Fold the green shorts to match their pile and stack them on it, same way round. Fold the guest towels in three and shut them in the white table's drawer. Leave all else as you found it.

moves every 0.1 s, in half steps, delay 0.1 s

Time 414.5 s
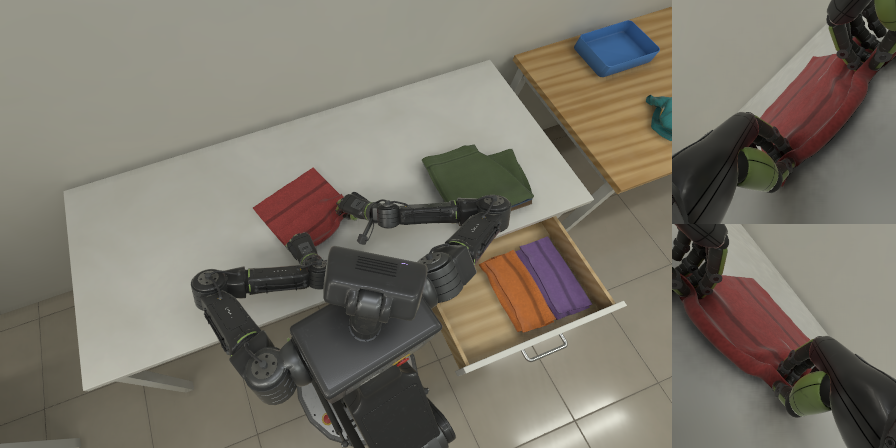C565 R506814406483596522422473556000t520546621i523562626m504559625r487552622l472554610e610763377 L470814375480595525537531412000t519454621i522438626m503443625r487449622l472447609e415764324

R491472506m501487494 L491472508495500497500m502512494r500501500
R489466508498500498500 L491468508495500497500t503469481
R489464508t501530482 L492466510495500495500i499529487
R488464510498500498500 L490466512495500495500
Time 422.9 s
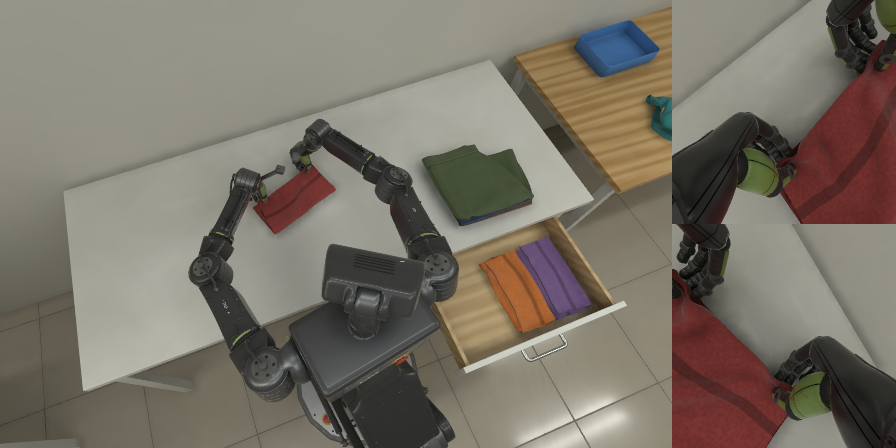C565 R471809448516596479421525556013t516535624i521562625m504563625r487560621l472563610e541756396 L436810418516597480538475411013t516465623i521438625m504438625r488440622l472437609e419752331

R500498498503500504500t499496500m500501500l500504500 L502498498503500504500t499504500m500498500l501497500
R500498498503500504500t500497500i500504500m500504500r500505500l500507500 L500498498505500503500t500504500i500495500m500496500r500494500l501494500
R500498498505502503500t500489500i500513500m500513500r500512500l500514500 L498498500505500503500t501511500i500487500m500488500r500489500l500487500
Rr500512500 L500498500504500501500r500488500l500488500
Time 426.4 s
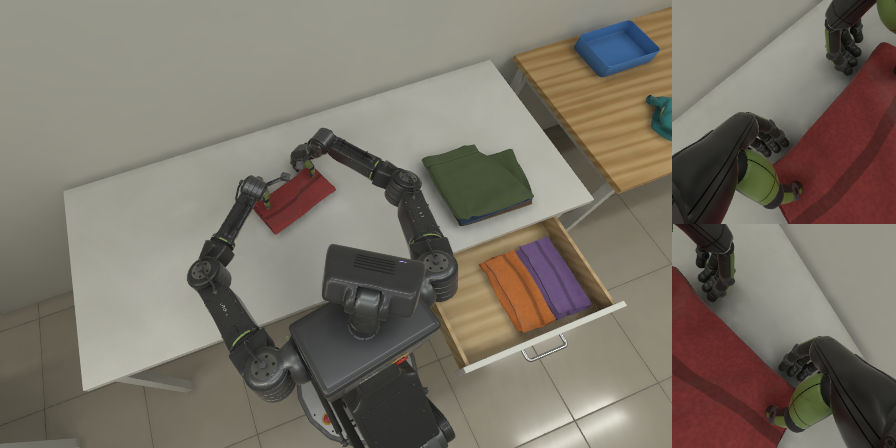C565 R470812448509599488420515559048t514515625i521578626m504578625r487579622l472580609e548761396 L436813419510599488540485410048t515485624i521422625m504422625r488421622l473420609e417755329

R502504498t501500500 L502502498
R499504496 L502502498
R499504496 L501502496
R501504496 L501504496
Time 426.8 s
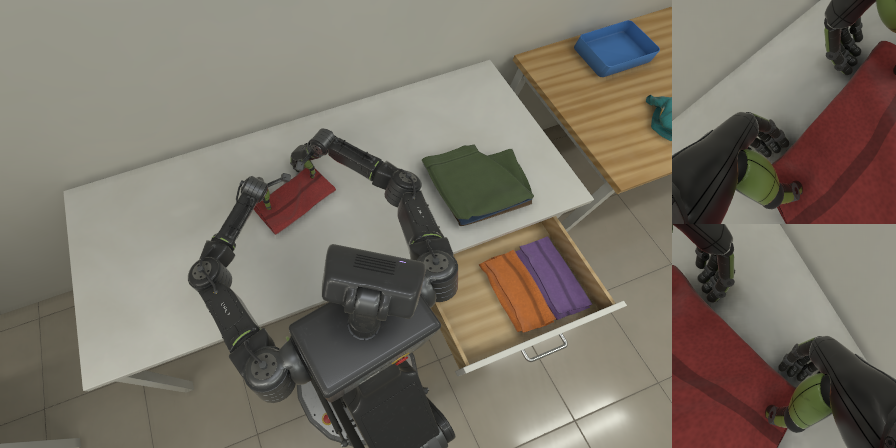C565 R470813448509599488420514559048t515515625i521578626m504578625r487579622l472580609e548761396 L436814419510599488540485410048t515485624i521422625m504422625r488421622l473420609e417756329

R501504496
L500504498
Rt501500499
Rm500501501
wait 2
Rt500504500i500498499m500499500r500494500l500494500 Lt500495499i500502500m500500501r500506500l500505500
R503506493t501514499i500493499m500497500 L501504494498500500500t501486498i500507499m500503500
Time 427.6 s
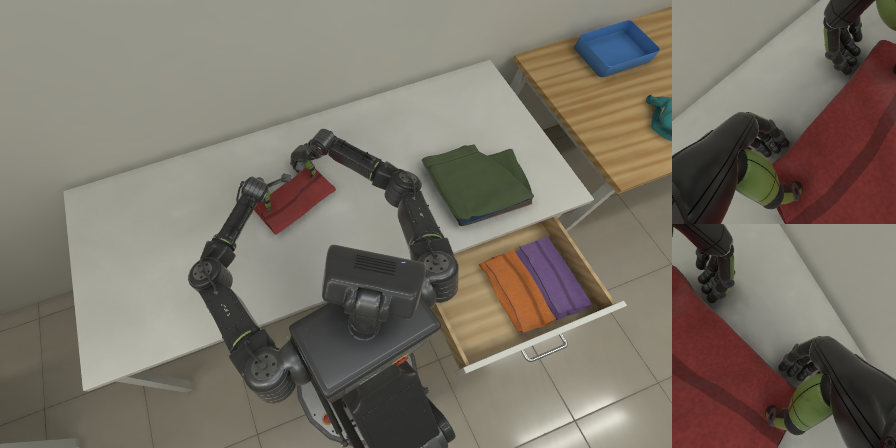C565 R470813448509599489420514559048t515515624i521578626m504578625r487579622l472580609e548761396 L436814419510599489540486409048t515485624i521422625m504422625r488421622l473420609e417756329

R507506493500498498500t502524496i499487498m500494499r500495500 L502504491t502476495i500512498m500506499l500504500
R507504493t503535489i499481496m500490498r500497500l500497500 L502504489498500498500t503465489i499518496m500511498r500503500l500503500
R507504495498500498500t504535485i499480494m500487497r500495500l500495500 L502502491t504465485i499520495m500513497r500505500l500505500
R505502495495502497500t502521491i500487496m500490498r500493500l500493500 L501502492498500498500t502479491i500514496r500507500l500506500
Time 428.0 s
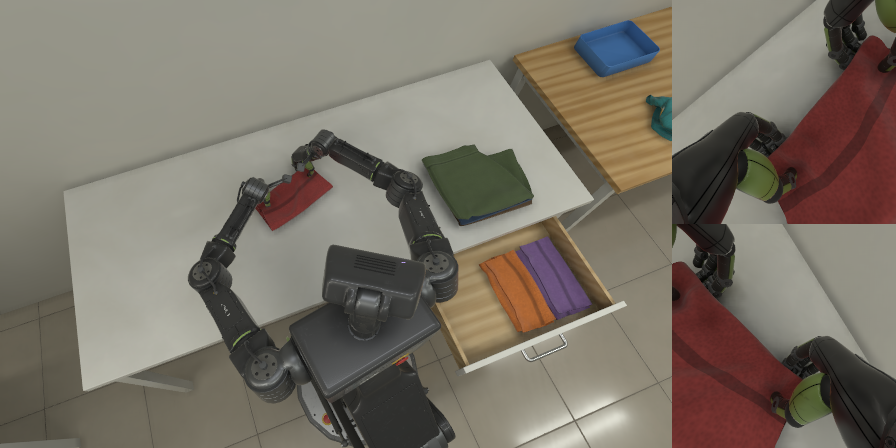C565 R471813448510599489420515558015t517538620i520564623m504571624r487572622l472574609e549761396 L437815418510599488540485410016t517462620i521434623m504429624r488427622l473425609e417756329

R505502495t501511496i500489497r500493500l500493500 L501502492495500497500t501487495i500512497m501507499r500507500l500507500
R505502495497500496500t500506499i500491499m500496500r500494500l501494500 L502504491495500497500t500493498i500510498m501505500r500506500l500506500
R507504495495500495500t500505499m500495500r500495500l501496500 L504504491495500497500t500494498l500505500
R507504495495500495500t499502500i500493499m500496500l500497500 L502504491495500495500t499497500i500508499r500503500
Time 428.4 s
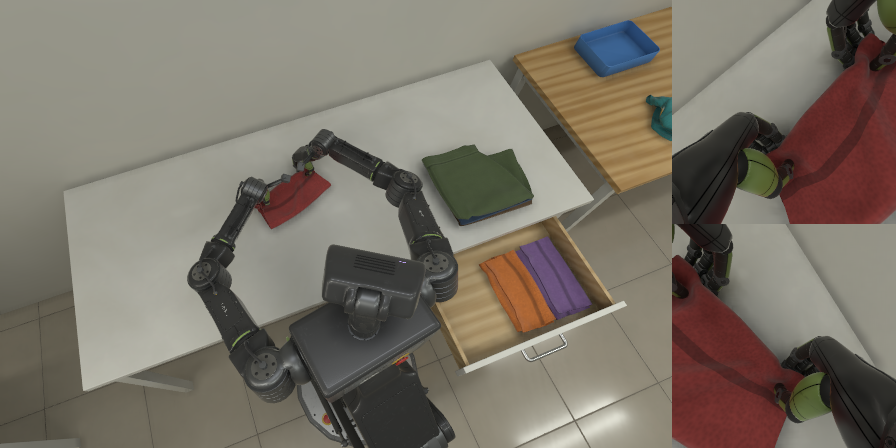C565 R472813447511598486420517558007t517543619i521563624m504565624r487564622l472566609e548761396 L437815417511598486540483410007t517458619i521435624m504435624r488435622l472434609e417756329

R507504495495500495500t500509497i500489497m501494499r500497500l500497500 L502504491493500495500t500488496i499512497m500506499r500503500l500502500
R507504495493500493500t500509498i500490498r500497500 L502506491493500495500t500486495i499513497l500502500
R507504495493500493500t501519491i499485495m501492497 L502506491491500494500t502476487i499519493m500509497r500503499
R507506495492500491500t502525487i499481493m500490496r500498500l500498500 L500506490491500494500t502475487i499520493m500510497l500502500
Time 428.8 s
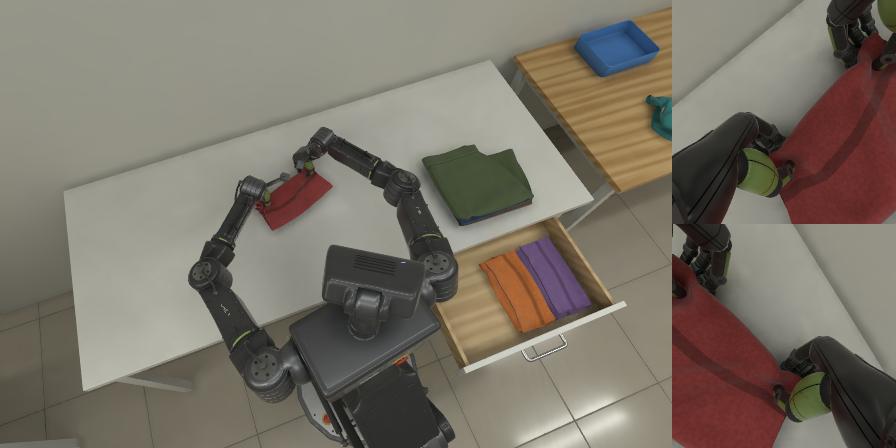C565 R473813446514597482421522557006t518541621i521562625m504563625r487560622l473562609e546760396 L438814416514597483539478410007t517458621i521436625m504437624r487439622l472437609e417756329

R508506497490500492500t502528485i499479492m500489496r500498500l500498500 L500504490490500492500t503472485i499522492m500510497r500503500l500502500
R508506497488500490500t503528484i499479491 L501504492488500490500t503472484m500510496l500502500
R508506497490500490500t503529484i499478491m501489496r500497499l500498500 L501506492488500492500t503471483i500523491m501511496r500503500l500502500
R508506497i500477491l500498500 L502506491t503470483i499524491l500502500
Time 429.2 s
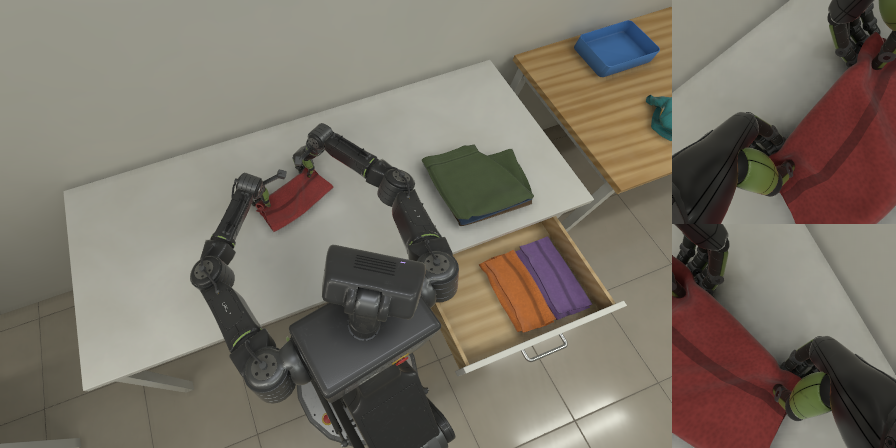C565 R473813446519595475422530555004t517542621i520561625m504560624r487558622l473560609e541758396 L438814415520595476537470412004t517458621i520437625m504439624r487441622l472440609e419756330

R509506496t504530483 Lm501511496l500502500
Ri502477491m500489496r501498500l500498500 L501504492t503469482i499524490m500512495r500502500
R508506499i503476490m500489495r501497500 Li504524490l500502500
Rt504531482 Lr500502500
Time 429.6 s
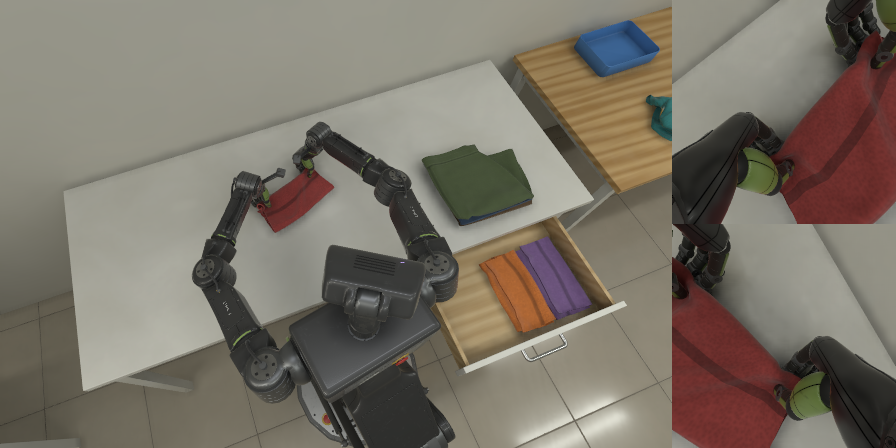C565 R474813445521594474422532554003t516542621i516560625m504559625r487557622l473557609e540758396 L439814415522594474536467413003t519457621i519438625m504440625r487444622l472442609e420756331

Rm501489495l500499500 Lt498469482m501511495
R506504497t504531482 Lr500501500l501501500
Lr500501500
Li491523490
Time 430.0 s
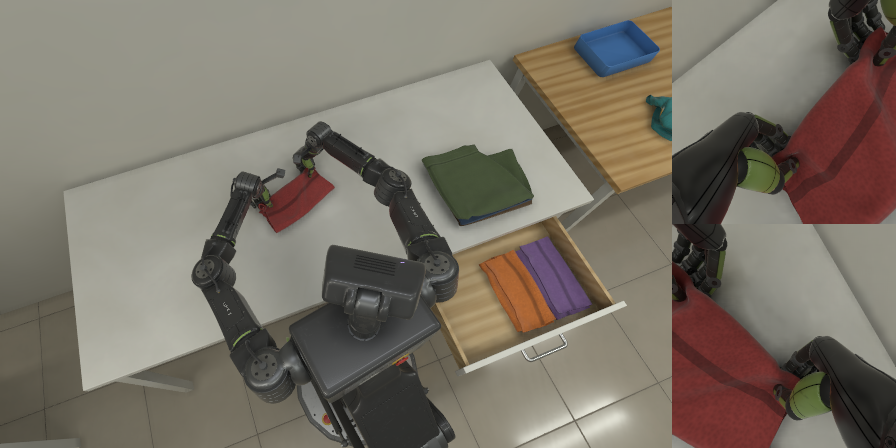C565 R474813445521594474423533554002t517542621i518560625m504559625r488555622l472556609e540757396 L438814414521594474537467413001t525457621i529439626m504442624r487446622l472444609e420756331

Rm501488495r500499500
Lt497468481m500511495
Rt504532482i501475490 Lt496467481l500501500
Rl500499500 Lr500501500
R504506497r500498500
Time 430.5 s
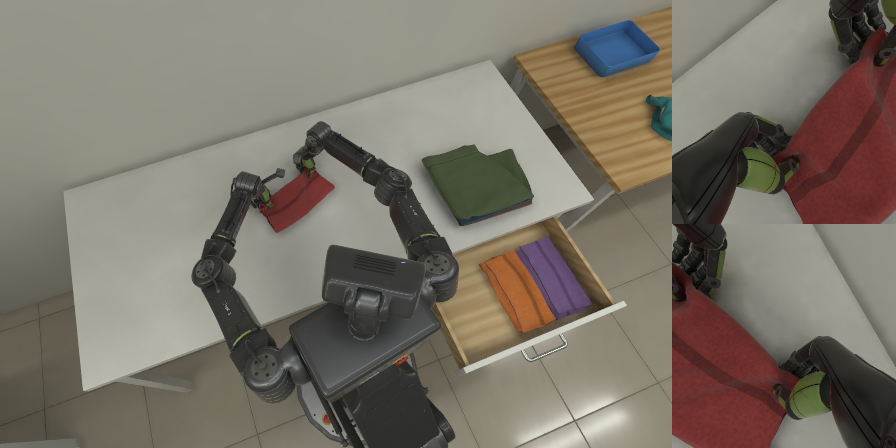C565 R474813445521594474423533554002t518542622i522560626m504559625r488554622l472556609e540757396 L438814414522594473537467413001t525458621i530440626m504443624r487446622l473445609e420756331

Rt502533481i497475489m500487495l500498500
hold
R503504495t502534480m501487494 L502502498
R504500497i498474488r500498499 L502498498
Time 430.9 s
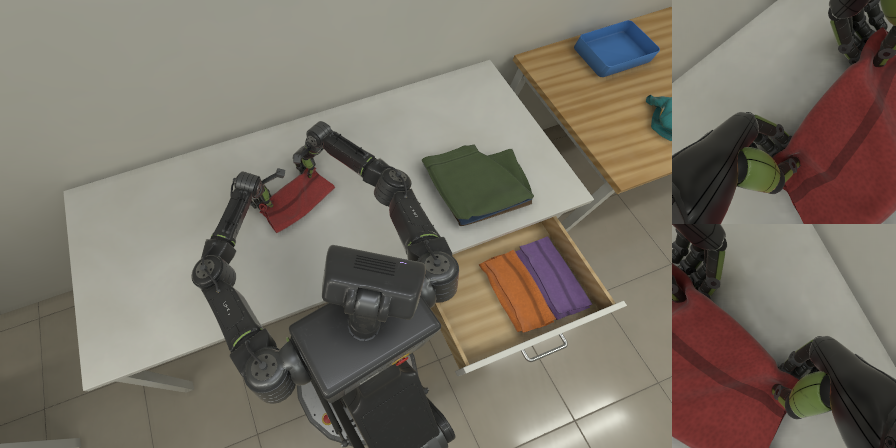C565 R474813445521594473423533554002t518542622i521560626m503557625r488553622l472554609e540757396 L438814414522594474537467413001t525457621i530440626m504443624r487447622l473445609e420756331

R505494495502500500500 L504490497500500502500
R505486493502500502500 L503484495503500504500
R505478493502500502500 L505476493m501511495
R504472491502500502500 L505472493504500501500i489523490l500501500
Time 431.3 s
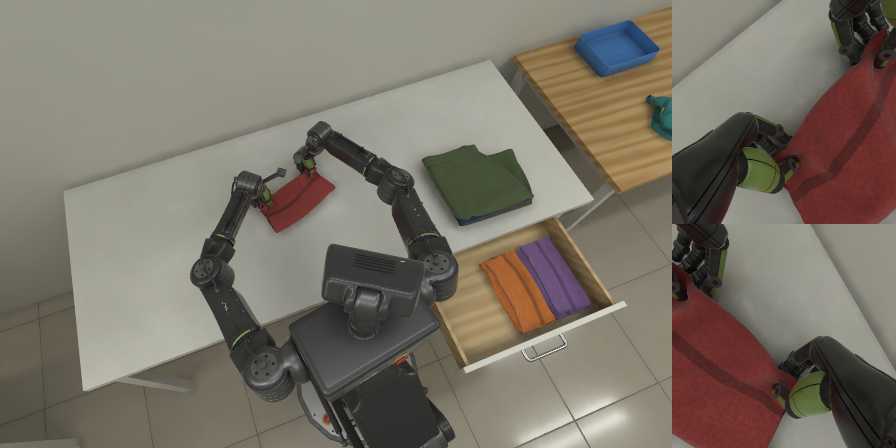C565 R475811445521594474423532555002t519542622i522560626m505558626r488551622l472554609e542758396 L439812414520595474537468413001t525457622i530440626m504443624r487447622l473445609e419755330

R502470489505500503500 L505472493505500503500
R504472489505500503500 L506474491505500503500t496466480r500501500
R506474489503500504500 L508474490505500503500
R508474488503500504500 L508476488
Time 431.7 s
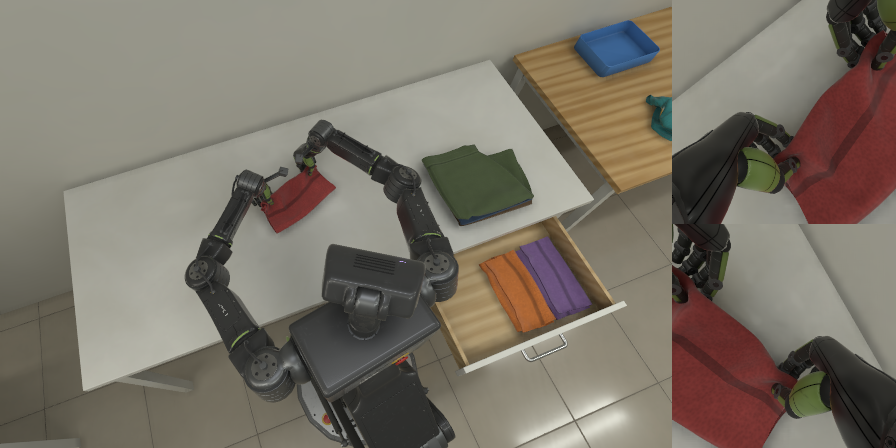C565 R475806444519596477422529556002t519542622i522560626m505558626r488551621l472554609e547757397 L440807413518596477538472412000t525458622i531441626m505444624r487448622l473446609e416753329

R508476486505500503500 L508476486503500504500
R510478486505500503500 L508478486505500503500
R510480488 L508482488
R506484491500500502500 L506486491502502502500
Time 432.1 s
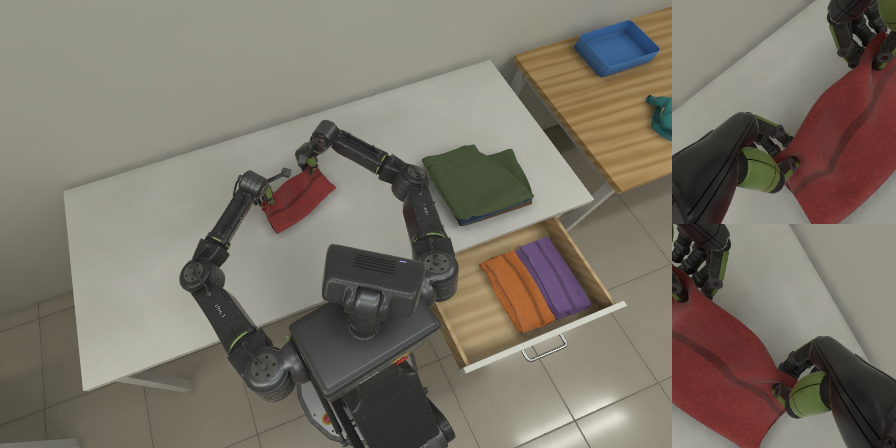C565 R477801441517597480421525556002t519542622i522560626m505558626r488551621l472554609e553757398 L442803411516597480539475411000t525457622i531440626m505444624r487448622l473446609e414752327

R503490493 L505490493i489523490
L501496496500500500500
Li494527488
Lt500470481
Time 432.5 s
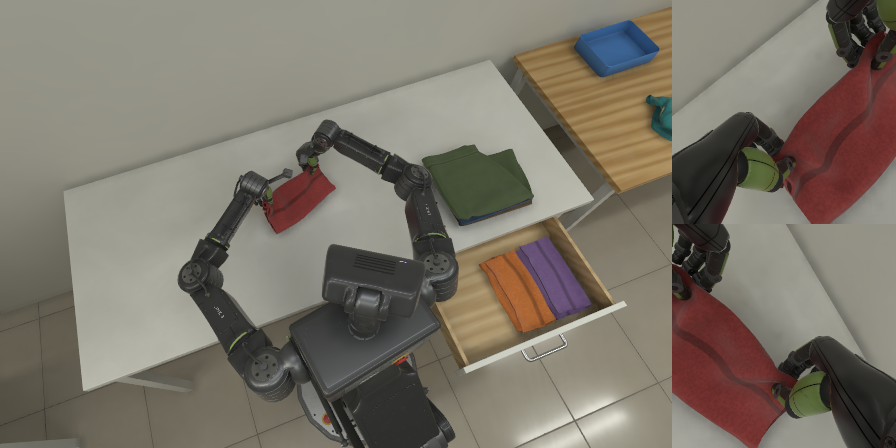C565 R478800441516597480421524557002t519542622i522560626m505558626r488551621l472554609e555757398 L442801410515597481538476411000t521454621i516437626m504445624r487448622l473446609e413751327

R500496498502500500500
hold
Lt498470481
hold
R503494495 L501494496
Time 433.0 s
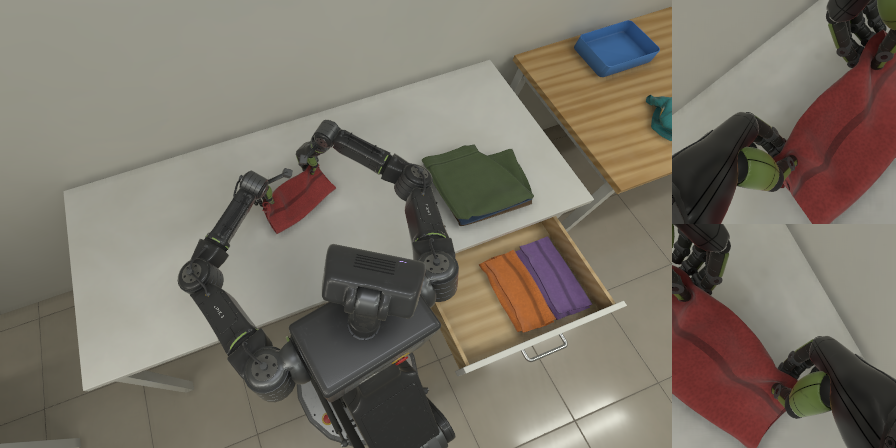C565 R478800441516597481421524557002t519542622i522560626m505558626r488551621l472554609e555757398 L442801410515597481538476411000t523454621i520438626m504445624r487448622l473446609e413751327

R504486491502500502500 L504486491502500502500
R510474486505500503500 L510474486505500503500
R515464481505500505500 L513464481507500505500
R516456479505500507500 L516456477507500507500
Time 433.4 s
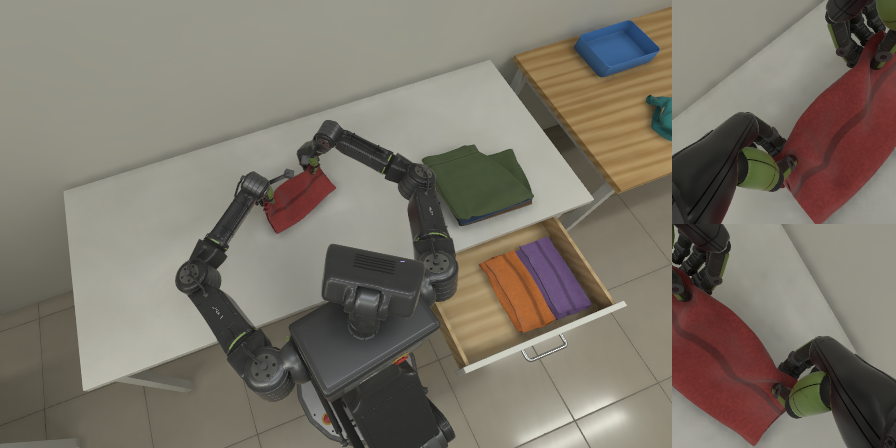C565 R479797439514598483421521557002t519542622i522560626m505558626r488551621l472554609e558756399 L444798409514598483539479410000t523454621i520438626m504445624r487448622l473446609e412750326

R516452477507500507500 L518452474507500507500e486476492
R516448475507500507500 L517452472507500505500e486474492
R515448473507500507500 L513450471507500505500
R513448471507500507500e531482500 L513448471507500507500
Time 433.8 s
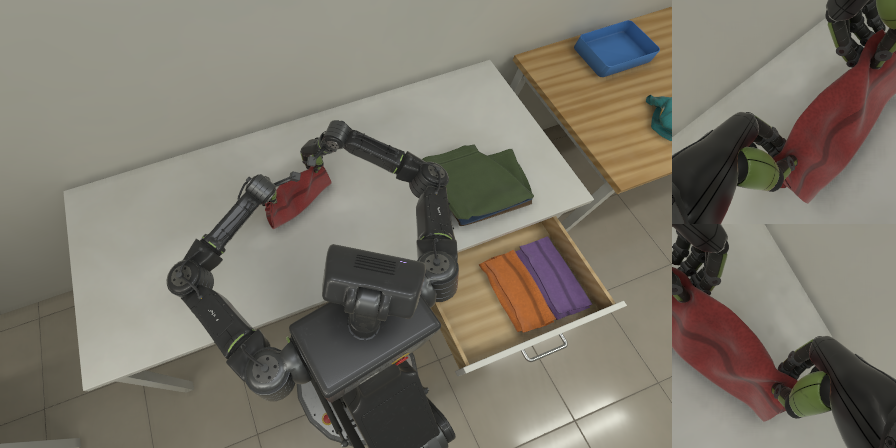C565 R482787435509599489420514558002t519543622i522560626m505558626r488551621l472554609e566755399 L447788404509599489540486409000t523454621i520438626m504445624r487448622l473446609e409746324

R513448469507500505500l500499500e527480501 L513448471507500507500m500510495
R513452469505500505500 L513454471507502505500
R510458468505502505500 L511458472507502505500
R506460466507506505500 L505462471505504505500l500501500
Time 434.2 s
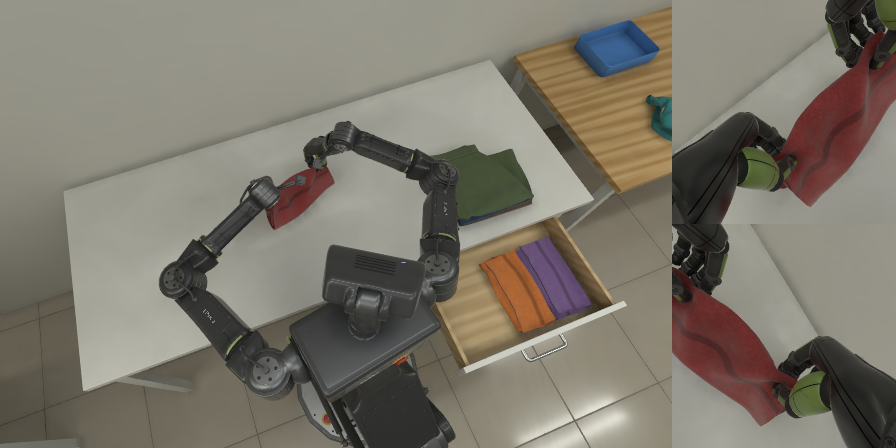C565 R485777429504600494420507559002t519543622i523560626m505558626r488551621l472553609e572751399 L450778398505600494540493408000t523454621i520438626m503445624r487448622l473446609e406741322

R501464463507508503500 L496464470505508503500
R494466458505508503500 L490468467505510503500
R488468455505508503500 L481470465505510503500
R483470450505508503500 L475470462505510503500t498470482
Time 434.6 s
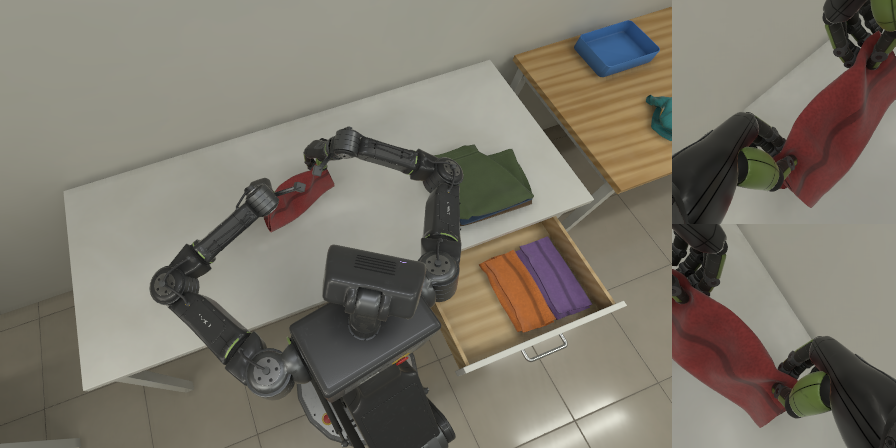C565 R485770421501600499423502564002t519543622i523560626m505558626r488551621l472553609e574749399 L449771392501600498535498406000t523453621i520437626m503445624r487448622l473447609e402738318

R476472447505508503500 L468472461507510503500i499529488
R474476448505508503500 L462476462507508503500r500501500
R472480448505508503500 L461480465505508503500m501510495e470492451
R476486456504508501500 L466486470503506504500t497470481i498530487m501511495r500501500e476492456
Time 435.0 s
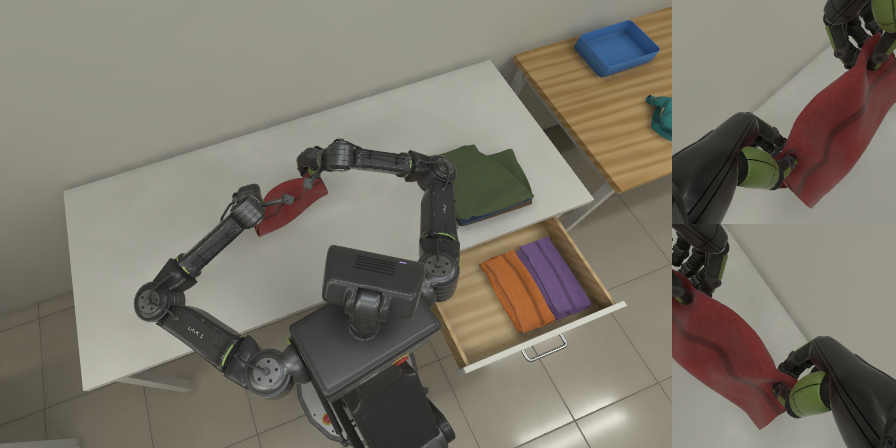C565 R479764411498600503427497569002t519543622i523560626m505558626r488551621l472553609e570748400 L441766385499600503528503404000t524453621i522437627m503445624r487449622l473447609e396737309

R481490465502506502500 L473490476503506504500l500501500
R488494478 L485494484t497469481r500501500
R496496491 L495496493
hold
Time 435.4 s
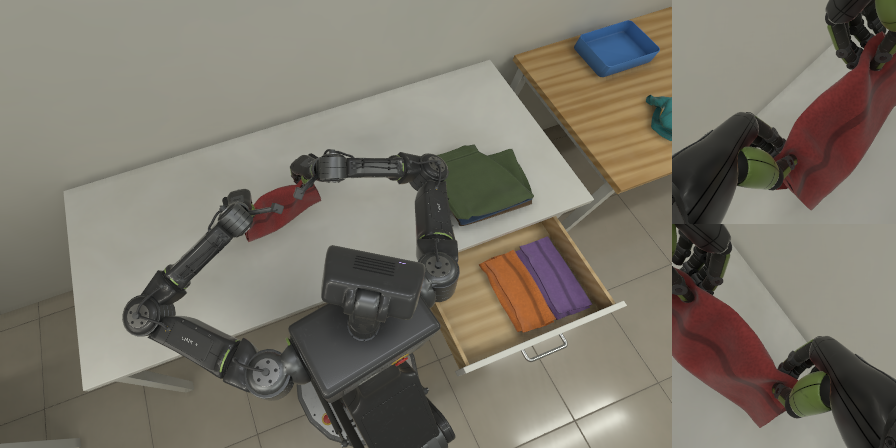C565 R475763405498600504430495571002t519543622i523560626m505558626r488551621l472553609e564747400 L436764381497600505525505403000t523453621i520437627m503446624r487450622l473448609e392736301

Li500531487
hold
hold
hold
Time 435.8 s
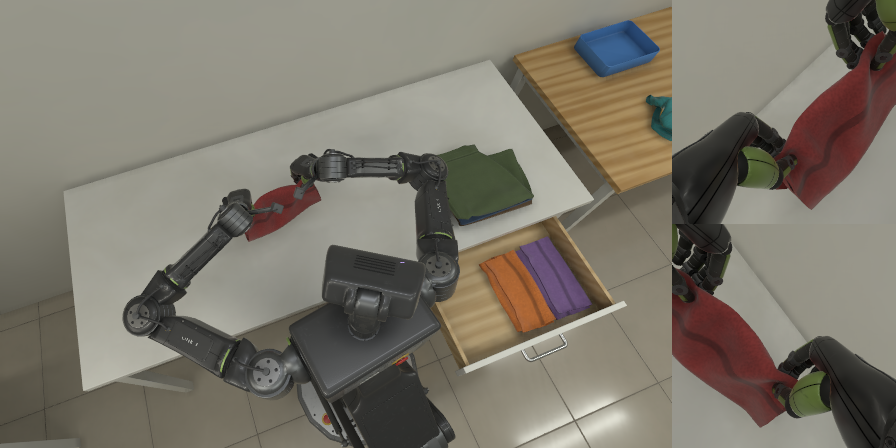C565 R476763405497600504430495571002t519543622i523560626m505558626r488551621l472553609e564747400 L436764381497600504525505403000t523453621i520437627m503446624r487450622l473448609e392736301

hold
hold
B500500499
B500500495
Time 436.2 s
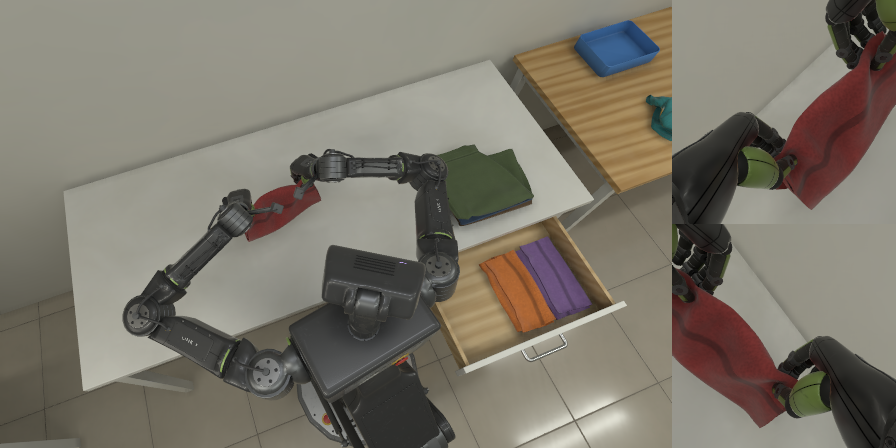C565 R476763405497600504430495571002t519543622i523560626m505558626r488551621l472553609e564747400 L436764381497600505525505403000t523453621i520437627m503446624r487450622l473448609e392736301

B500500489
B501501482
B501501476
B501501470
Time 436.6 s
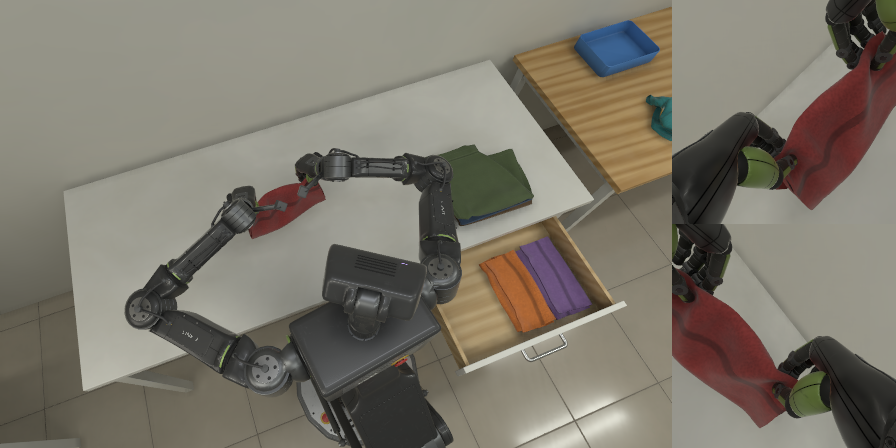C565 R480763407498600504433495574002t519543622i523560626m505558626r488551621l472553609e567747399 L440764384497600505521505402000t523453621i520437627m503446624r487450622l473448609e392736305

B501501463
Lm502510495 B501501457
B501501452
B501501447
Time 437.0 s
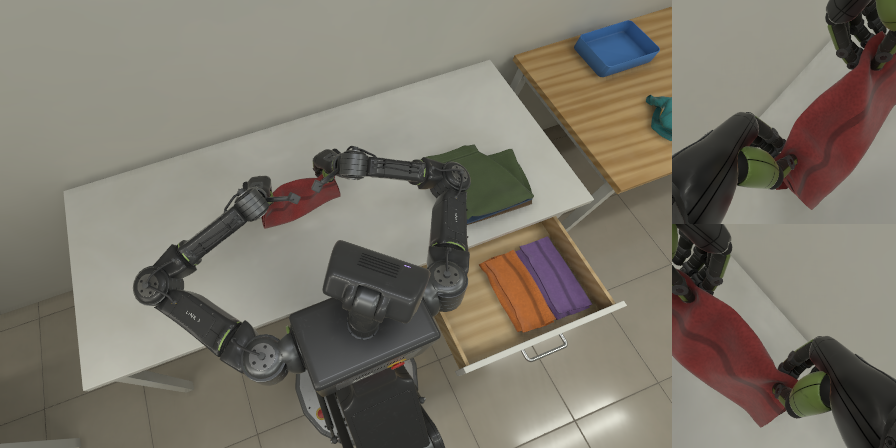C565 R493763410498600505442495581002t518543622i523560626m505559626r488551621l472553609e578747393 L451764392498600505510505401000t524453621i520437627m503446624r487450622l473448609e394736318

Ll500501500 B502501441
Lm501510495 B502502436
B502502432
Lr500501500 B502502428
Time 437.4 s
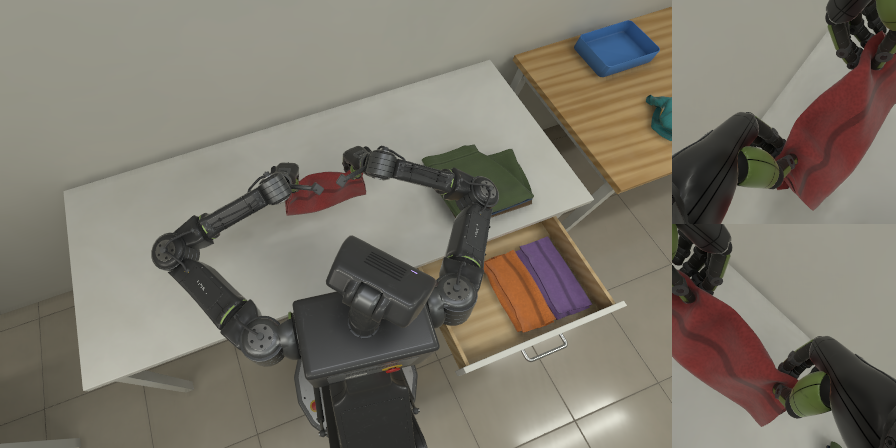C565 R515763413499600505457495590002t518543622i523560626m505559626r488551621l472553609e595747381 L470764403499600505492505400000t524452621i519437627m504447624r487450622l472449609e401736339

B502502425
B502502422
B502502419
B502502417
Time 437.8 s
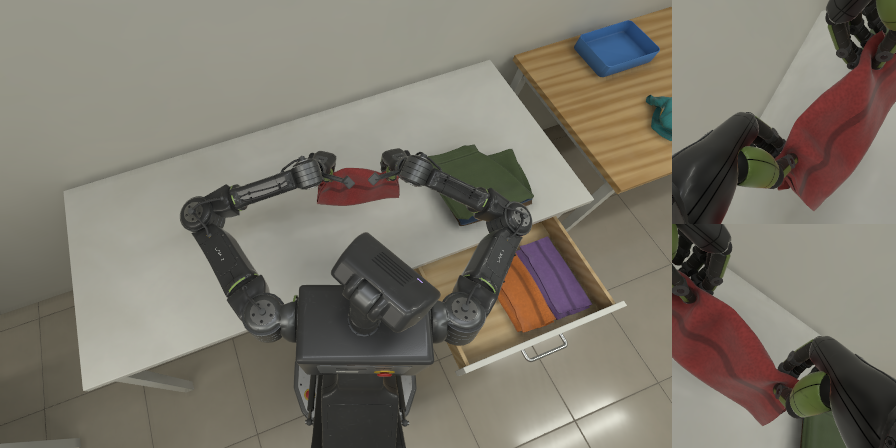C565 R543763410500600505479495598002t517543622i523560626m505559626r488551622l472553609e613747362 L496764411500600505470505405000t525452621i519437627m504448624r487451622l472449609e414736364

B503502416
B503502414
B502502413
Lt496470481 B502502414
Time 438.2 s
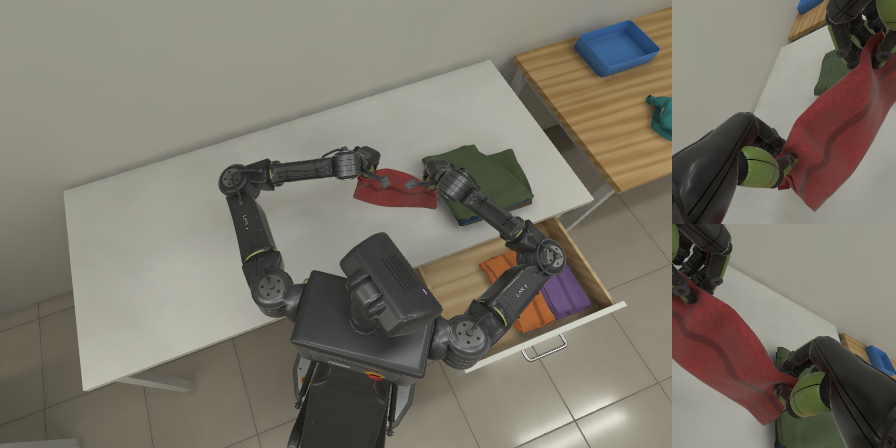C565 R572763400501600505504495600002t516543622i523560626m505560626r488552622l472553609e627747336 L527764412501600505447505416000t526451621i519437627m504449624r487451622l472449609e435736387

B503502415
Rt505533481 B503502415
B502502416
B502502419
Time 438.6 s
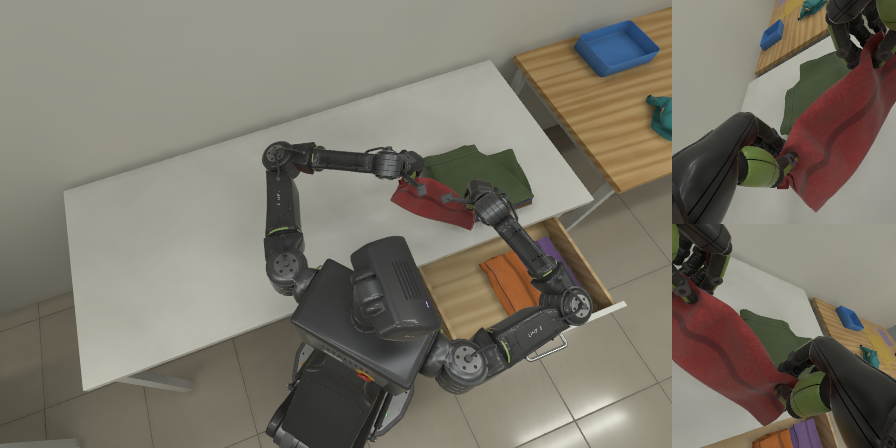C565 R598763383502600504529495596002t515543622i523560626m505560627r488552622l472553609e635747307 L558764406503600505427505432000t527451621i519437627m504450624r487451622l472449609e463736405

B502502421
B502502424
B502502427
Rm499484492 L498498498500500498500 B502502432
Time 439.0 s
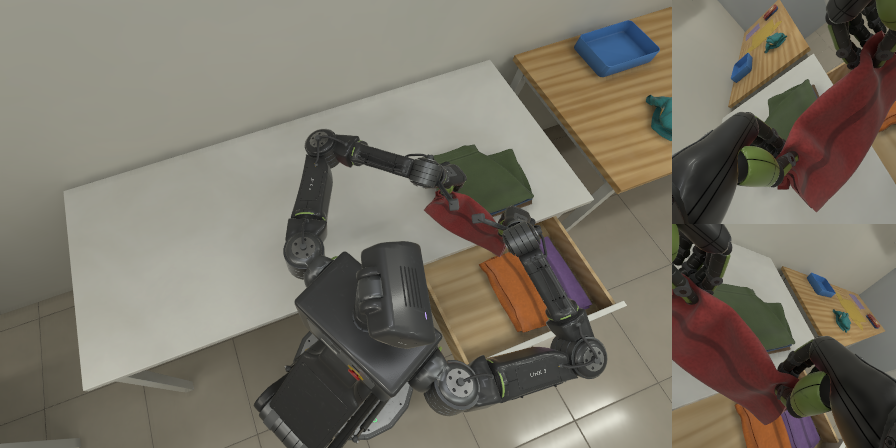C565 R617763362503600504550495586002t514543622i523560626m505561627r487552622l472553609e636747278 L583764393504600504413505451000t527450620i519437627m504451623r487451622l472449609e491736415

B502502436
B502502440
Rt507533480 B501501445
Ri497474488 B501501450
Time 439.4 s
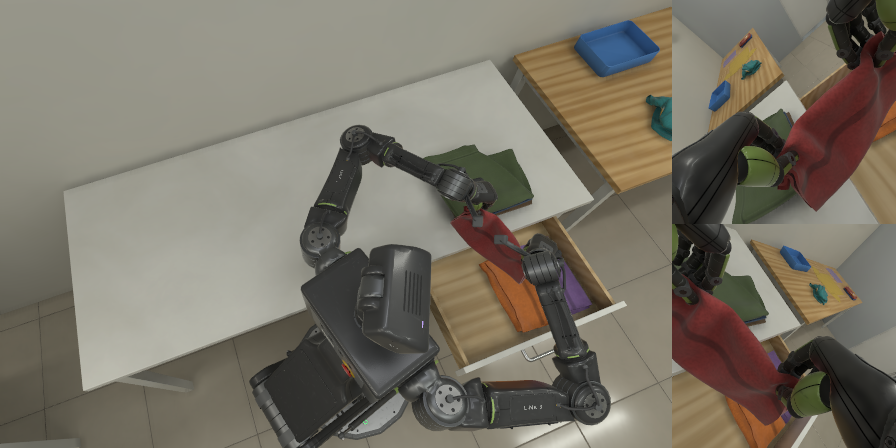C565 R628763342504600503566495575002t513543622i523559626m503561627r487552622l472553609e631747256 L601764380505600503405506468000t528450620i519438627m504452623r487451622l472449609e515736418

B501501456
B501501462
B501501468
B501501474
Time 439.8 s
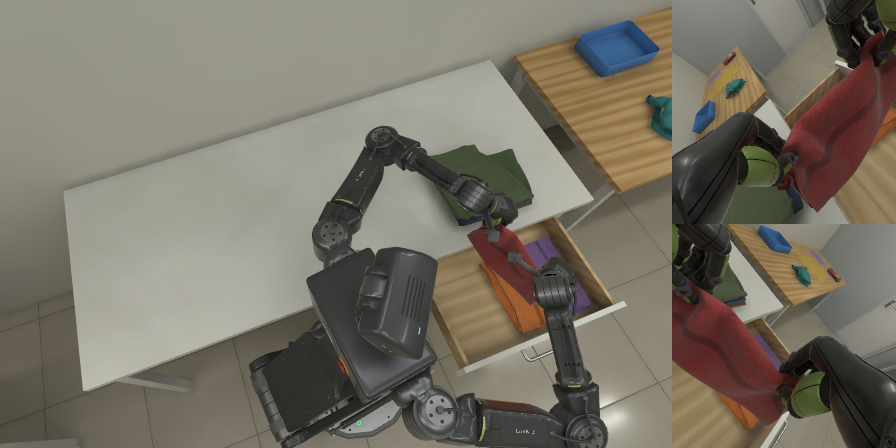C565 R634763327504600502575495566002t512543621i521560626m502561627r487552622l472553609e625747241 L612764368505600502402506480000t528449620i519438627m504452622r487451622l472449609e532736417

B501501480
B500500487
hold
hold
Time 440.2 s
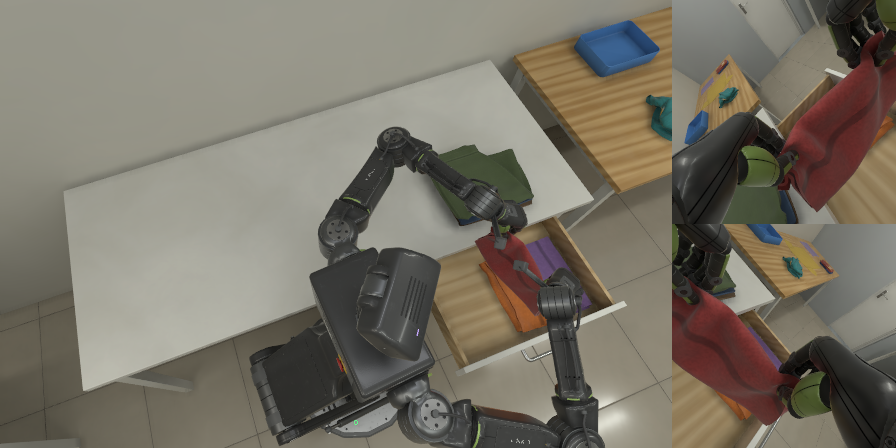C565 R635763321504600502578495562002t511543621i521559626m502561627r487552622l472553609e622747234 L616765363505600502401505485000t528449620i519438627m504452622r487451622l472449609e540736416

hold
hold
hold
hold
hold
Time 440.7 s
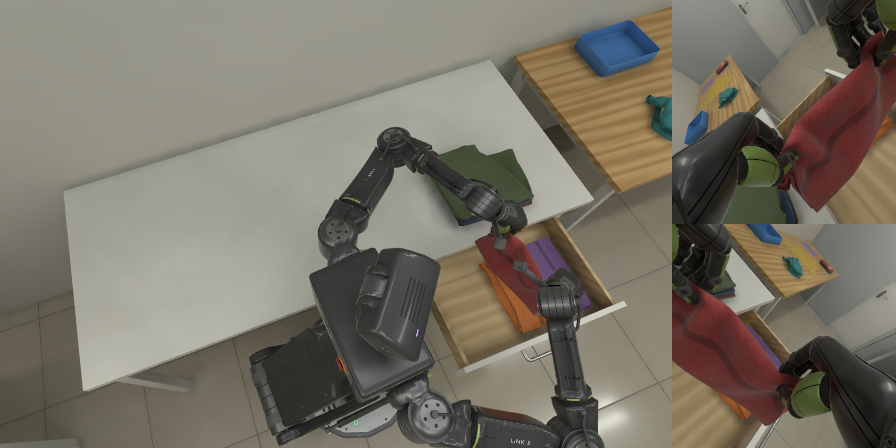C565 R635763321505600502578495562002t511543621i521559626m502561627r487552622l472553609e621747234 L615764363505600502401506485000t528449620i519438627m504452622r487451622l472449609e540736416

R499508494502502498500 L501508494502502498500
R500520488 L504520489504502497500
R503534481503504495500 L509534484506504497500
R506544477505506493500 L512544479505504495500
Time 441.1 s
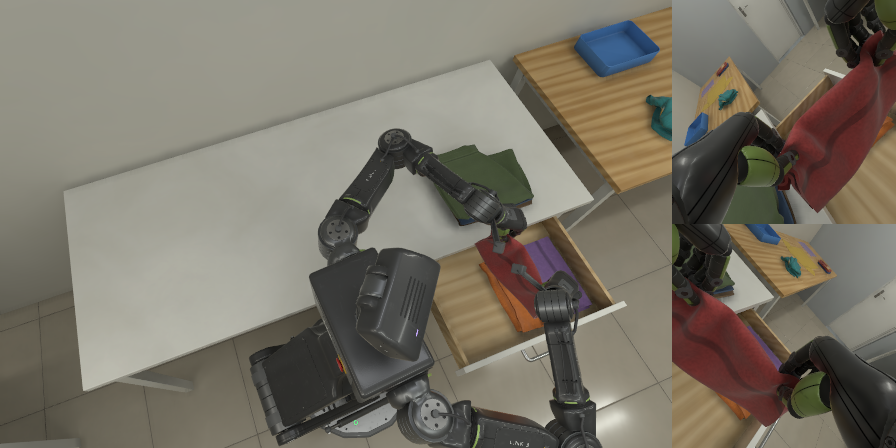C565 R636766320506600503579493562002t511544621i521560626m502561627r487552622l472553609e621748233 L616768362507600503401507486000t528449620i519438627m504452622r487451622l472449609e541737415

R505554475505506493500 L512554477507506493500
R506558477505506493500 L510558480509506492500
R505560483504506491500 L508558486509506492500
R500560490506506491500 L506560491507506493500
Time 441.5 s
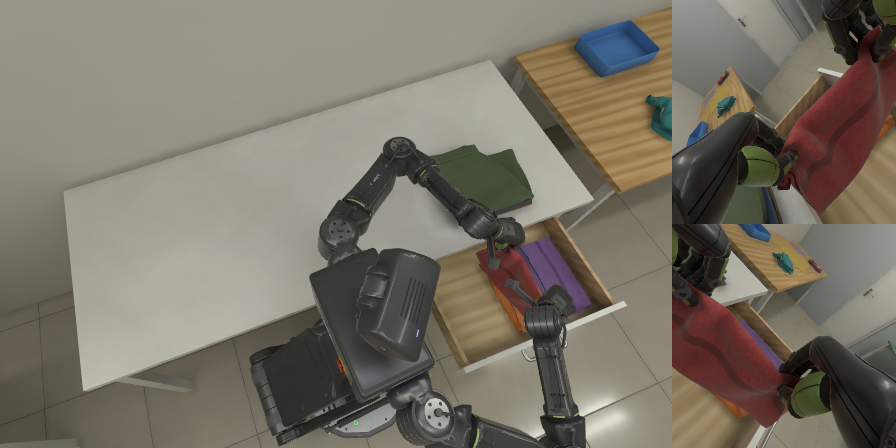C565 R638778315512599506581487558002t511544621i521560626m502561627r487552622l472553609e618755225 L620780358511599509401512491000t528449620i519438627m504452622r487451622l472449609e543744413

R499562494505504493500 L503562495505504493500e494534499
R498562498503502493500 L502562500503502493500e492530499
R500562500501502494500 L500560502501500494500
R498562500501500494500 L500562500501500494500
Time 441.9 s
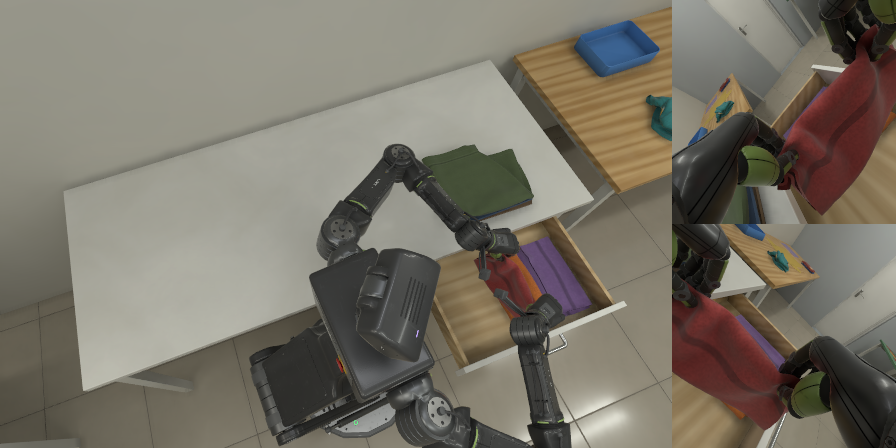C565 R638792315517598509581481555002t511544621i521560626m502561627r487553622l472553609e614762220 L621793357516598511402517494000t529448620i519438627m504452622r487451622l472449609e543751413

R498562500503500495500e486526490 L500564500501500494500
R498562498503500495500e486524490 L500562500503500493500
R500560498501500496500e485526495 L498560500
R500554500501500496500e485526497 L498554498501502496500
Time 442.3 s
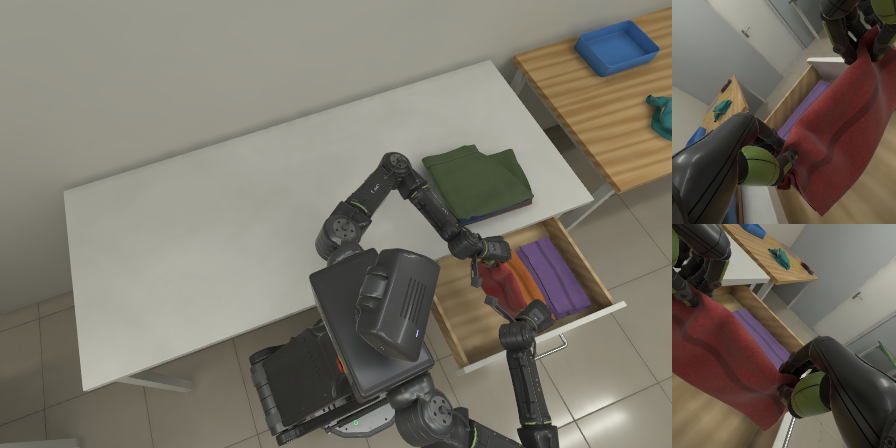C565 R639805315521597510580477555002t511544621i521560626m502561627r487553622l472553609e611768219 L621807357520597513402521494000t529448620i519438627m504452622r487451622l472449609e541759412

R498542500501500496500e487520498 L498542500501502496500
R498528500 L498528500501500496500
R498512500502500498500 L498512500
hold
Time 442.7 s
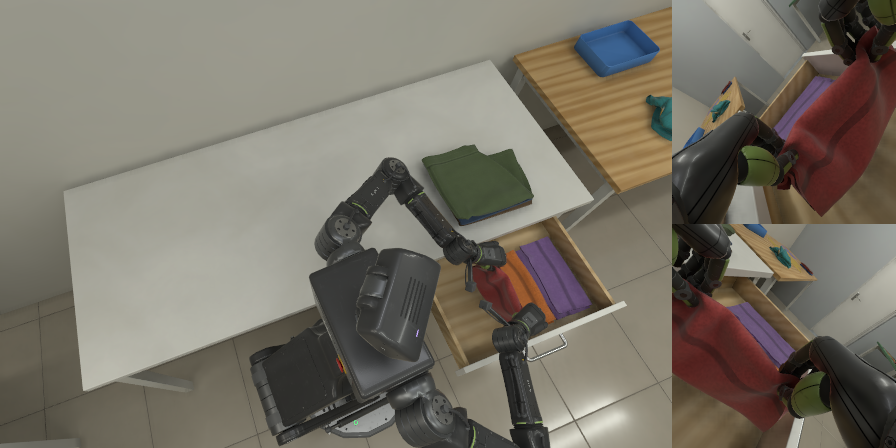C565 R639814315523597511580475555002t511544621i521560626m502561627r487553622l472553609e608773218 L622815357523596513403524495000t529448620i519438627m504452622r487451622l472449609e539764410

L498498500
hold
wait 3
R500498500
hold
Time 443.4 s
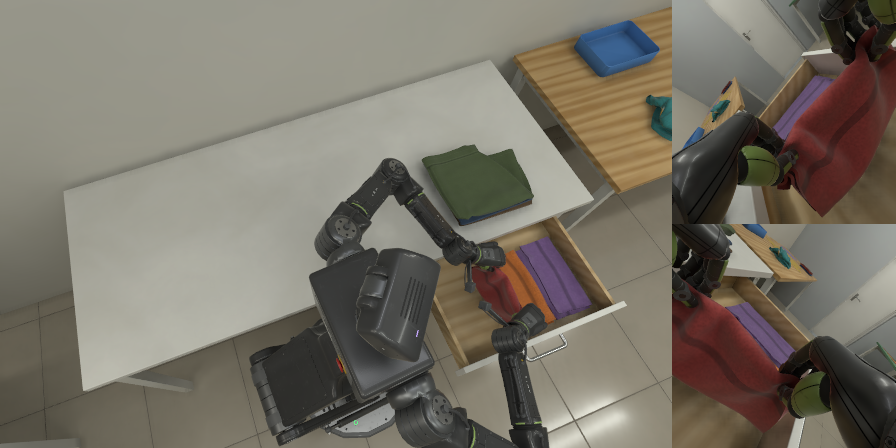C565 R639814315523597511580474555002t511544621i521560626m502561627r487553622l472553609e608773218 L621816357523596513403524495000t529448620i519438627m504452622r487451622l472449609e539765410

hold
hold
R494502499 L496502501
R487506498 L494506501
R481514495500502500500 L492512501
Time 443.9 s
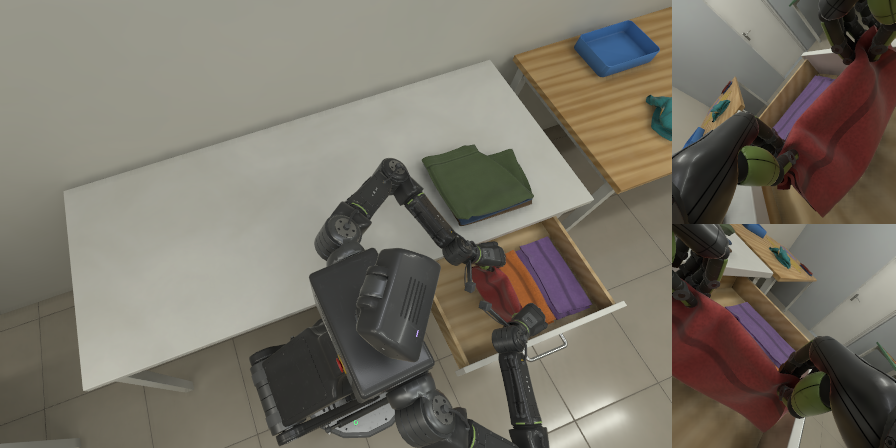C565 R639814315524597511580474555002t511544621i521560626m502561627r487553622l472553609e608773218 L621816358523596513403524495000t529448620i519437627m504452622r487451622l472449609e539765410

R477518496 L488518500
R475524495 L484524499
R475524495 L481526495
R477528494 L479528494
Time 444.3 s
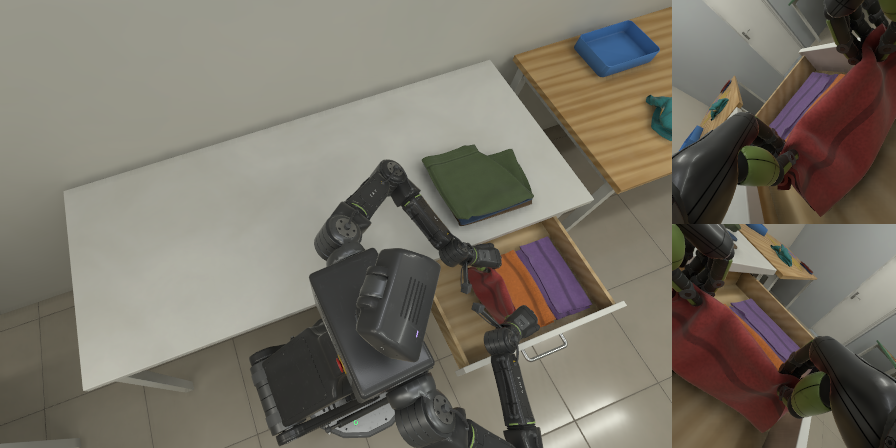C565 R635819314524597511580474554002t511544621i521560626m502561627r487553622l472553609e606776218 L619820358523596513403524495000t529448620i519437627m504452622r487451622l472449609e537767410

R479528494 L474528493e490514500
R476526492 L472526491e492510499
R474522491500500502500 L472524491498500502500
R476522490 L472524491
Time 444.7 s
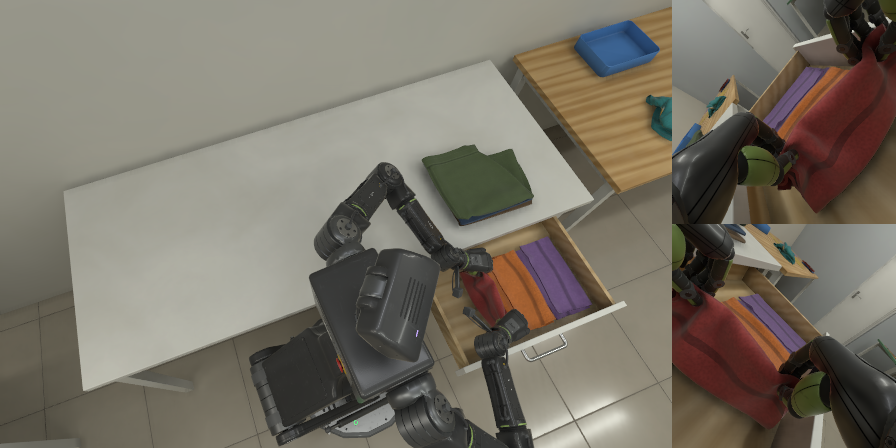C565 R630825313524597511580474554002t511544621i521560626m502561627r487553622l472553609e603780216 L614826356523596513403524495000t529448620i519437627m504452622r487451622l472449609e535770410

R476524490498500502500 L472522491
R476524492498500502500e496506499 L472524489498498502500
R476524492499500504500 L474524491499498504500
R480524491 L476524492499500504500
